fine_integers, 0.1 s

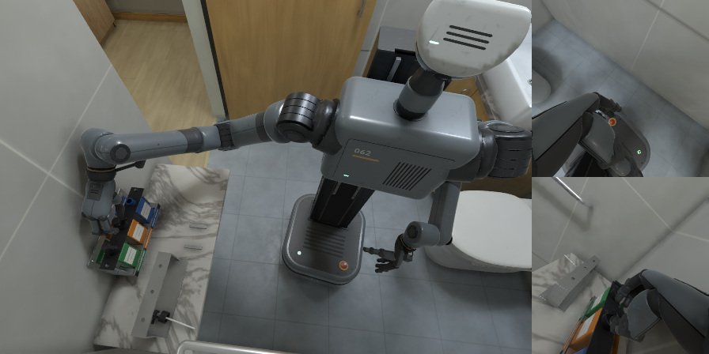R 387 -650 1007, 16 -4 -99, 98 11 15, 27, tips 18 29 122, 26 71 124, 6 72 123, -13 40 64. L 195 138 662, 11 -76 -64, -26 -64 72, 96, tips 17 13 122, 29 -106 123, 6 -107 125, -18 -107 121. Base. Camera 510 -174 1700, -46 -15 -87, -28 96 -2
38719,-65000,100675,20074,22265,1170,2654,1760,2872,12157,2577,7137,12389,560,7213,12325,-1318,4042,6402,19504,13813,66247,22597,-2421,2620,9600,1687,1263,12196,2906,-10597,12349,560,-10690,12459,-1799,-10702,12099,0,0,0

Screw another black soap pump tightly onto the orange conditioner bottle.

38624,-65354,100557,20808,22407,1354,4378,1660,1472,12357,2634,7555,12433,560,7575,12467,-1319,4055,6714,19493,13857,66236,22594,-2421,2618,9600,1683,1261,12197,2905,-10594,12350,560,-10686,12460,-1799,-10705,12098,0,0,0
